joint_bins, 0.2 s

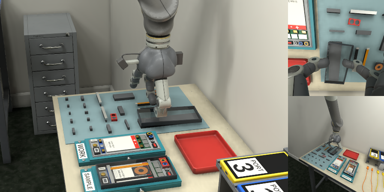R joints 30 63 8 86 -20 37 -106, 607 -240 45, 1 3 -100, 18 98 3, 31, tips 0 -28 158, 30 124 157, 0 26 160, -30 125 157. Torso joints 913. Base. Camera 130 -1182 590, 38 81 -44, 91 -42 1

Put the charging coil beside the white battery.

110 129 126 125 129 128 144 52 128 128 128 128 128 128 128 128 128 128 128 128 128 128 128 128
